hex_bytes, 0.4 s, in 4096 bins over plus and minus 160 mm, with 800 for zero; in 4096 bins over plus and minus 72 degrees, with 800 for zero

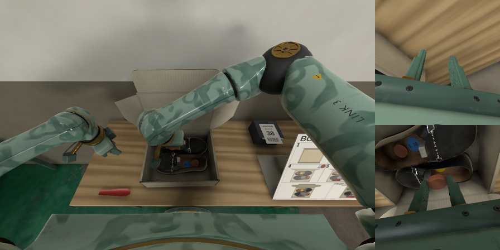R -61 452 235, 8 97 24, -100 8 3, 33. L -299 469 231, 1 99 16, -68 -11 73, 42. Base. Head 0 53. Camera 1376, 0 80 60, 100 0 0

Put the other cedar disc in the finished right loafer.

80295280D81D815809C8F92997C84D8A184AB3C9DD800800800800800
